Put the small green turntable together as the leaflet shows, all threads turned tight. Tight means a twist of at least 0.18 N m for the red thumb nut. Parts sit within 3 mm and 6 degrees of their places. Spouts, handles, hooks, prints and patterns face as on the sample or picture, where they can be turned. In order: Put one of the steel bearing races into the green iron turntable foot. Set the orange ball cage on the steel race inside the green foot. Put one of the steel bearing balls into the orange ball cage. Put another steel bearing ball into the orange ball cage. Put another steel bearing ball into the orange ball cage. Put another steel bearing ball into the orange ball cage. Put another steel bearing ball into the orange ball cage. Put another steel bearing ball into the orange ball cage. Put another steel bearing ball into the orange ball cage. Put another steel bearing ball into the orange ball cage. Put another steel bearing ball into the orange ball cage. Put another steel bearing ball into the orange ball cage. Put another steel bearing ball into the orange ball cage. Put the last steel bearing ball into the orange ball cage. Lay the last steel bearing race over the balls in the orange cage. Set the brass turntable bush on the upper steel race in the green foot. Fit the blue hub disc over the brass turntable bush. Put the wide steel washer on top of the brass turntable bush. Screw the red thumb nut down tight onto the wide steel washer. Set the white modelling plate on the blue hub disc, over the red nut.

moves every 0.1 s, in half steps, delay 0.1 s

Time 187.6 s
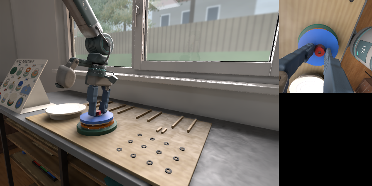C511 R457548377493599487452486413034e429417326

R518498496499376498500
R516498501500378500500
R514498504500384500500
R509498506500414498500
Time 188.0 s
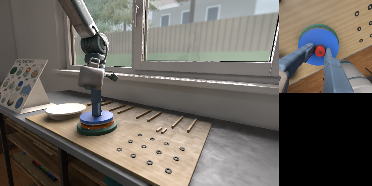C511 R461548377505599486536486408034e427416326

R501498507501450498480
R497498505500480500500
hold
hold
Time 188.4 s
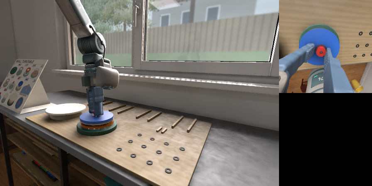C511 R462548378509599489564485425026e426416325

R499498502
hold
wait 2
R497496500501524498500
R494496498501552498500
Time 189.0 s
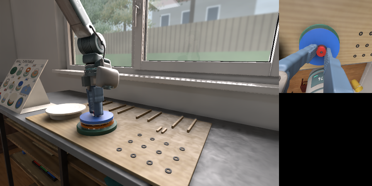C511 R462548378509599489564485424025e426416326

R490496497501584498500
R488496497502606501500
R485496499502618501500
R486496502500622500500
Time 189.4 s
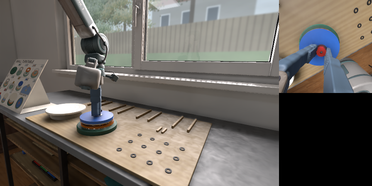C511 R460548378501599486509485401025e427416327

R486496503500622500500
R487496506502622499500
R488496506500622500500
R491496508500622500500
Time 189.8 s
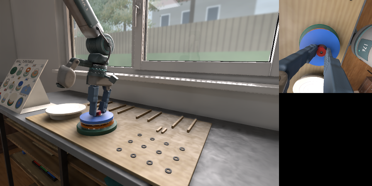C511 R457548379490599490431486429025e429417326

R493496509502620501500
R496498509502620501500
R497498510500622500500
R500498508500622502500
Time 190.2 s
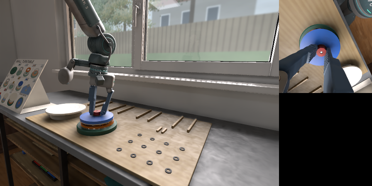C511 R456548382486599501401486503025e430416324

R501498506500622502500
R502498506501622502500
R505498504500622500500
R504498501500620500500
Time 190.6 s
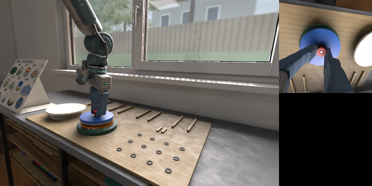C511 R458548384491599512437485577025e429414321

R506498499502618501500
R505498498501616503500
R505498495500614502500
R504498494500612502500
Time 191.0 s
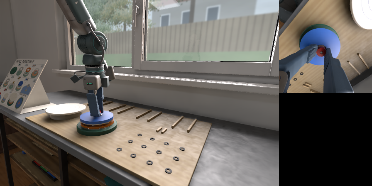C511 R461548385503599515513485598025e426413320

R504498491501612502500
R502498490500612500500
R500498490500612500500
R499498489501614501500
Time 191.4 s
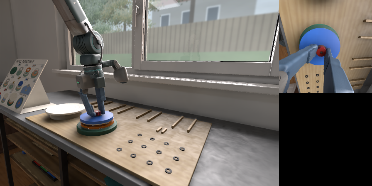C511 R463548383512599509578485561025e425413320

R497498489503606499500
R496498492503586499500
R495498495500558500500
R496498498500530500500
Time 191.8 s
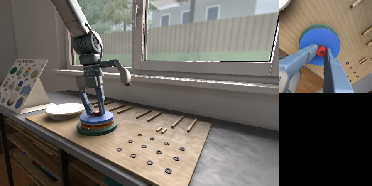C511 R463548381515599500599485500025e424414322

hold
hold
R496498502502502500510
R496498502502502500509
hold
